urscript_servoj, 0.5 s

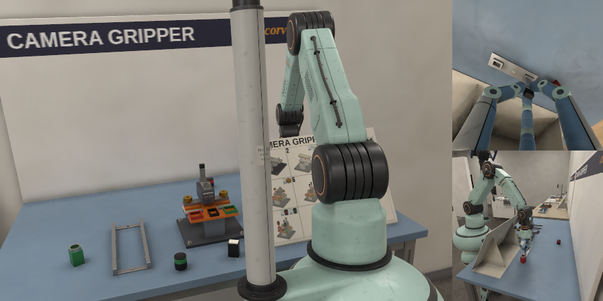R joints 13 34 102 2 38 77, 482 -112 59, 0 -1 -100, -1 -100 1, 8, tips 0 -12 146, 11 6 147, -10 5 147. Torso joints 301. Base. Camera -625 420 574, 92 -26 -30, -29 -96 -4
servoj([0.2194, 0.5956, 1.7874, 0.0273, 0.6574, 1.3434])
rq_move(241)
set_thumb([0.000, -0.012, 0.146])
set_index([0.011, 0.006, 0.147])
set_middle([-0.010, 0.005, 0.147])
set_torso([0.301])
set_base([0.000, 0.000, 0.0000])

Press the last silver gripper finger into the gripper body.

servoj([0.2203, 0.5544, 1.7835, 0.0259, 0.7030, 1.3444])
rq_move(255)
set_thumb([0.000, -0.004, 0.142])
set_index([-0.003, 0.000, 0.140])
set_middle([0.004, -0.001, 0.139])
set_base([0.000, 0.000, 0.0001])
